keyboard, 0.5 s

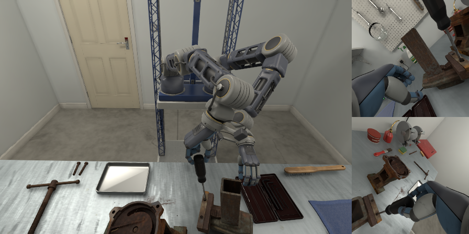R 68 403 364, 17 98 -7, -98 16 -8, 14, tips 14 21 104, 13 58 105, 5 38 53, -9 36 47. L 237 536 395, -8 90 -42, -8 42 91, 30, tips 13 -18 105, 18 -61 105, 3 -60 105, -10 -61 102. Camera 667, 0 57 82, 100 0 0

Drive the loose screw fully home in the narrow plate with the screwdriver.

R> a1 r6 w1 x14 thumb -1 -1 1
